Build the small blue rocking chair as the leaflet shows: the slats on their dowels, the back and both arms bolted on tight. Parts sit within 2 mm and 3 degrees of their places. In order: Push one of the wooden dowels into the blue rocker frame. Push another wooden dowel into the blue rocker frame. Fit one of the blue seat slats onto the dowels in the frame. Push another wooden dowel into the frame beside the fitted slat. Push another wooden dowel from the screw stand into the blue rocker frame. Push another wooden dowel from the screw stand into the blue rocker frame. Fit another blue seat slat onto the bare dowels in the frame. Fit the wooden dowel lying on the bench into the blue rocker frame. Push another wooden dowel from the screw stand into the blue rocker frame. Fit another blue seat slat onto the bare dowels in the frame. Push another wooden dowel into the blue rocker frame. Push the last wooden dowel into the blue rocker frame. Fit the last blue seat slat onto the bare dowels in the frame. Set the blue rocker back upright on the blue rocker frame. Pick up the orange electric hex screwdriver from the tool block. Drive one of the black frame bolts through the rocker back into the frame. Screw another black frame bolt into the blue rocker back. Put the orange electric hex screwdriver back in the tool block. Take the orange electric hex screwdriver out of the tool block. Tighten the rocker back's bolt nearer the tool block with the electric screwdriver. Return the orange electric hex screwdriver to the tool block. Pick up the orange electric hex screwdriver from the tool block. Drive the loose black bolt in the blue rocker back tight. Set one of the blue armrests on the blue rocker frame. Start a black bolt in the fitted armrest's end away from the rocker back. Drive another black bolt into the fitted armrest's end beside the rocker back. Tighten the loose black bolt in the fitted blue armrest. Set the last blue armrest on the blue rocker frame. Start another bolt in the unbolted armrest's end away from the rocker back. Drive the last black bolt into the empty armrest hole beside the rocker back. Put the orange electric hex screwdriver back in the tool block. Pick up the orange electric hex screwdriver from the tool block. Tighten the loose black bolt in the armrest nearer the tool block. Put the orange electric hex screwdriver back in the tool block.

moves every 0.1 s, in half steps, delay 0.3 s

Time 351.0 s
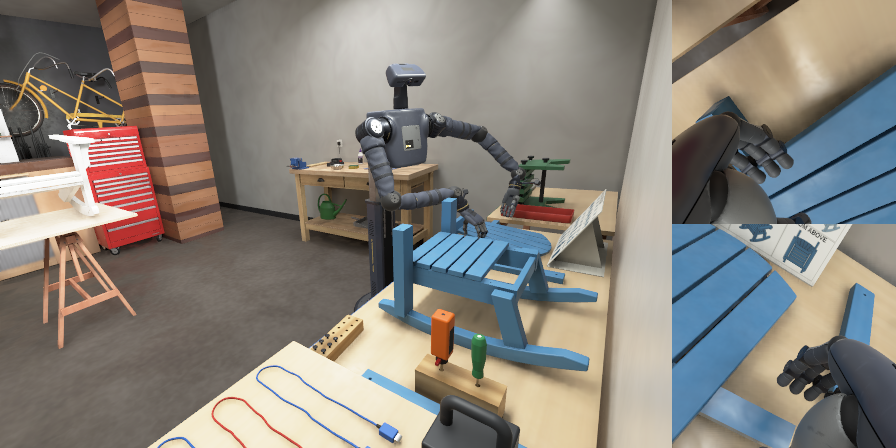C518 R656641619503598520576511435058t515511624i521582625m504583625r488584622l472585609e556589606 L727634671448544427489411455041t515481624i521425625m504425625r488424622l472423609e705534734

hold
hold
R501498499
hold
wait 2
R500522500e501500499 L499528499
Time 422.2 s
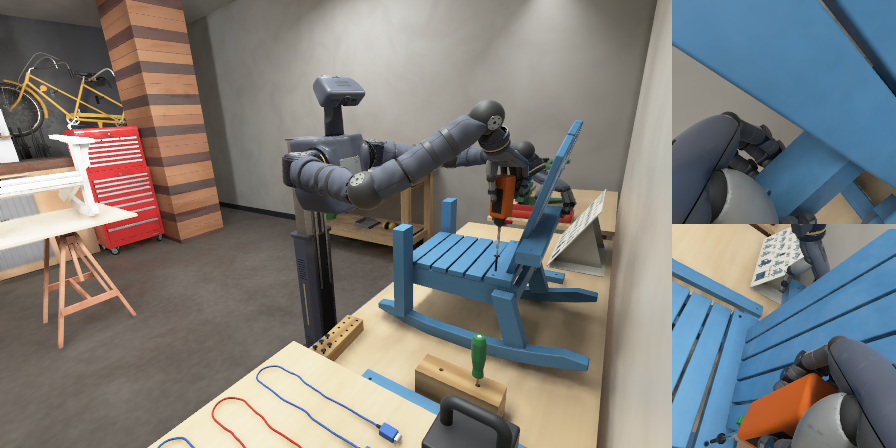C518 R601553456500600499582501557037t515521624i521572626m504572626r487572622l473568609e514542449 L669584505502600497436504577043t520483624i520423626m504426625r487428621l472414610e618545597

L497490506497484497500
L499490504496488499500t493456483r501506499
hold
hold
hold
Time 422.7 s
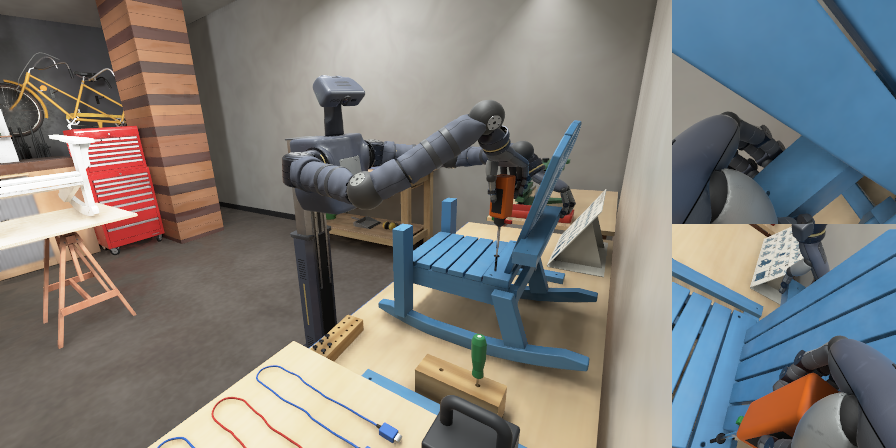C518 R601553456500600499582501557037t515521624i522572626m504572626r487572622l473568609e514542449 L669584504503600497430504571044t516483624i520424626m504425625r487427622l472414610e618545597

hold
hold
hold
hold
L494490500500510497500
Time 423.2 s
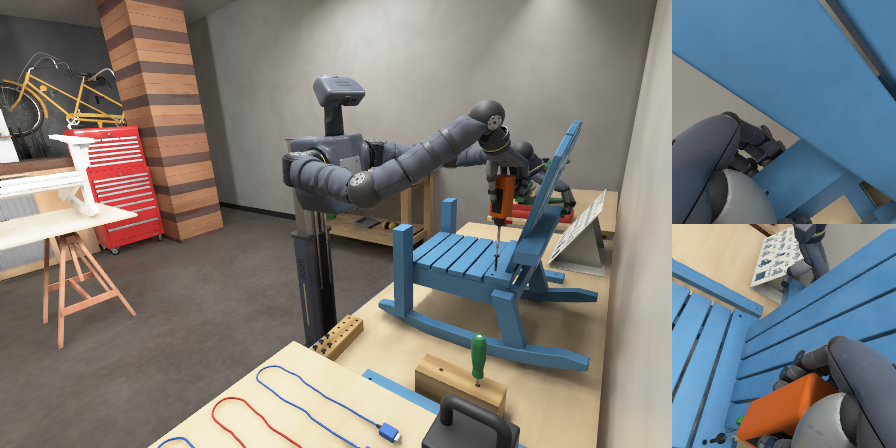C518 R601553456500600499582501557037t515521624i522572626m504572626r487572622l473568609e514542449 L669584505503600497429504570044t515483624i520424626m504425625r487426622l472414610e618545597

L494490500500518497500
hold
hold
L493492501499506499500
L493492501499504499500
L494490500499498499500t493456484
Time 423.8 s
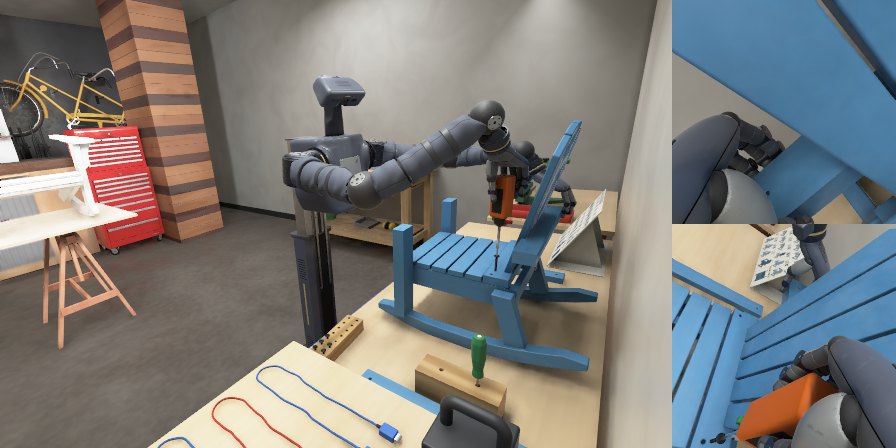C518 R601553456500600499582501557037t515521624i522572626m504572626r487572622l473568609e514542449 L669584505503600497433504574044t517483624i520424626m504425625r487427622l472414610e618545597

L494490500499492499500
L493490499497494497500
hold
L493492501499502499500
hold
hold
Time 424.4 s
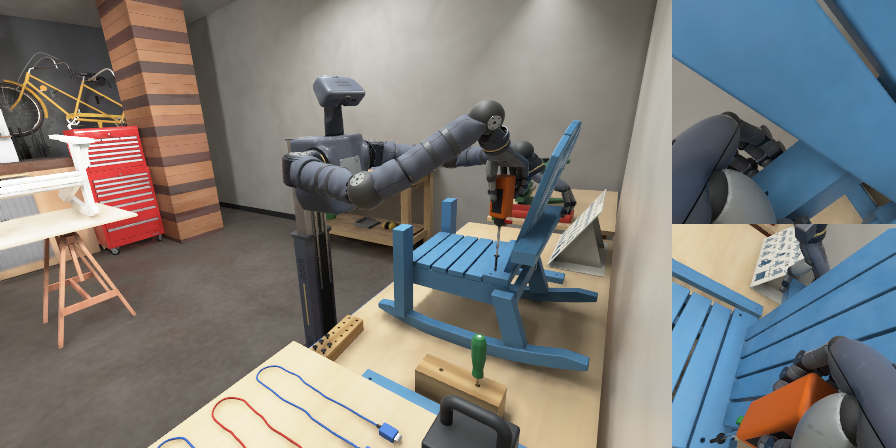C518 R601553456500600499582501557037t515521624i522572626m504572626r487572622l473568609e514542449 L670584505504600497429504570044t514483624i520424626m504425625r487426622l472414610e618545597

hold
L493490496t497456484m501512497
hold
L493490496499498499500
L493490499499492499500
hold
Lt500456484i500528491m500512496
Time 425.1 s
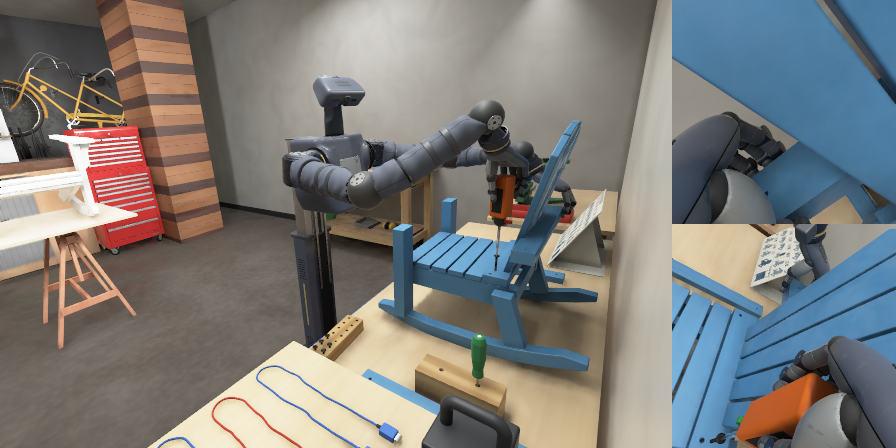C518 R601553456500600499582501557037t515521624i522572626m504572626r487572622l473568609e514542449 L670584504503600497428504569044t514483624i520424626m504425625r487426622l472414610e618545596

hold
hold
L493492499499508499500
L493492499499510499500t502456484
L494492500499508499500
hold
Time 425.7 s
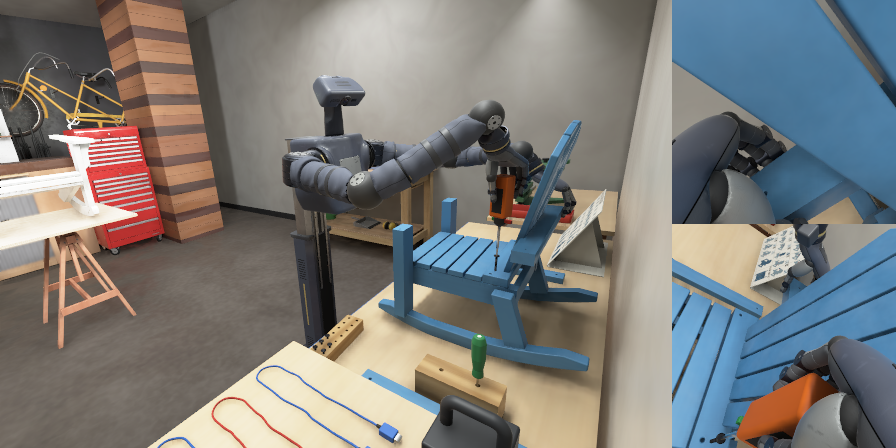C518 R601553456500600499582501557037t515521624i522572626m504572626r487572622l473568609e514542449 L669583504504600497426504567044t512483624i521425626m504424625r487425622l472414610e618545596

hold
L493492499499504499500
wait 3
L492492500499502499500
L492492500499494499500
L494492500499486499500t502456484
L493490499499488499500
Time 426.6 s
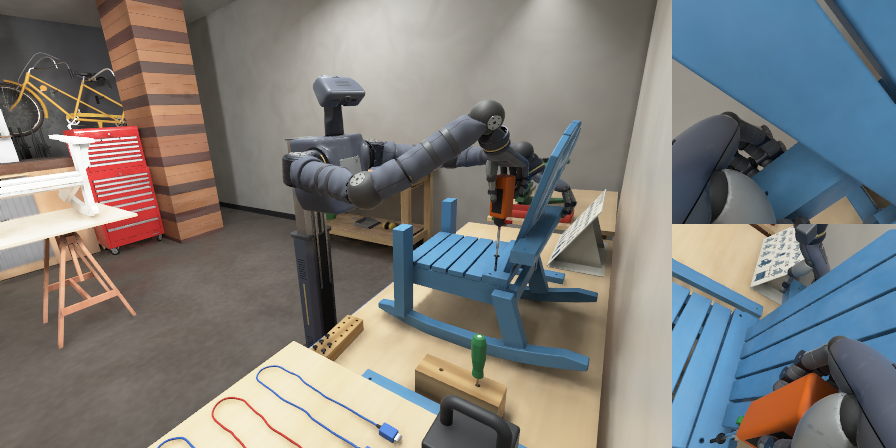C518 R601553456500600499582501557037t515521624i522572626m504572626r487572622l473568609e514542449 L670584504503600497428504569044t514483624i521425626m504425625r487425622l472414610e618545596

L492490497
hold
L494492497499502499500t506456484r500509498
L496492499499508499500
L494492500499516499500
